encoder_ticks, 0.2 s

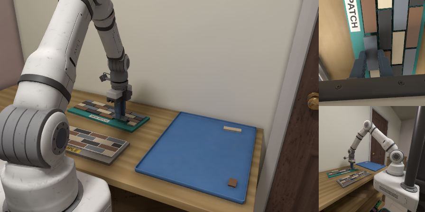R joints -13 42 101 0 37 -71, 595 127 44, 1 0 -100, 100 -10 1, 21. Torso joints 548. Base. Camera -263 -399 549, 84 34 -42, 39 -92 4
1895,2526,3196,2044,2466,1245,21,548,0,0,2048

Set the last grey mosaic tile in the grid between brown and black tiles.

1896,2531,3196,2043,2461,1244,0,548,0,0,2048
